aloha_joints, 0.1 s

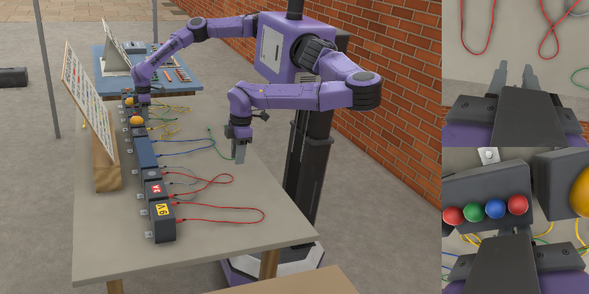R joints 84 31 65 63 -59 -76 51, 593 -237 843, -2 0 -100, 3 -100 0, 11. L joints 111 92 55 129 -72 -95 68, 361 359 948, 0 0 -100, 3 -100 0, 30. Torso joints 820. Base. Camera 743 1380 1569, -27 -84 -47, -96 28 5
[1.933, 1.613, 0.952, 2.251, -1.248, -1.653, 1.182, 0.32, 1.471, 0.533, 1.136, 1.103, -1.033, -1.323, 0.889, 0.12, 0.820, 0.000, 0.000, 0.000]

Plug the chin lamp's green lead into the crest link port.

[1.931, 1.600, 0.950, 2.240, -1.245, -1.647, 1.180, 0.32, 1.464, 0.514, 1.143, 1.063, -1.040, -1.309, 0.873, 0.00, 0.820, 0.000, 0.000, 0.000]
